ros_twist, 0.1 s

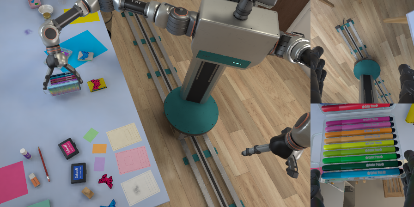R 410 -728 129, 52 32 -80, -52 85 0, 126, tips 0 -84 140, 23 78 145, 0 79 144, -23 78 144. L 661 129 368, 0 0 -100, 0 -100 0, 126, tips 0 76 145, 23 -74 147, 0 -74 147, -23 -74 147. Base. Camera 1004 -279 1115, -52 0 -86, -19 98 11

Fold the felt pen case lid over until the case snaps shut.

right_twist: {linear: {x: -0.069, y: -0.043, z: 0.023}, angular: {x: 0.37, y: -0.57, z: 0.00}}
right_gripper: {position: 0.126}
right_thumb: {thumb_x: 0.000, thumb_y: 0.000, thumb_z: 0.000}
right_index: {index_x: 0.000, index_y: 0.000, index_z: 0.000}
right_middle: {middle_x: 0.000, middle_y: 0.000, middle_z: 0.000}
right_ring: {ring_x: 0.000, ring_y: 0.000, ring_z: 0.000}
left_twist: {linear: {x: 0.000, y: 0.000, z: 0.000}, angular: {x: 0.00, y: 0.00, z: 0.00}}
left_gripper: {position: 0.126}
left_thumb: {thumb_x: 0.000, thumb_y: 0.000, thumb_z: 0.000}
left_index: {index_x: 0.000, index_y: 0.000, index_z: 0.000}
left_middle: {middle_x: 0.000, middle_y: 0.000, middle_z: 0.000}
left_ring: {ring_x: 0.000, ring_y: 0.000, ring_z: 0.000}
cmd_vel: {linear: {x: 0.000, y: 0.000}, angular: {z: 0.00}}
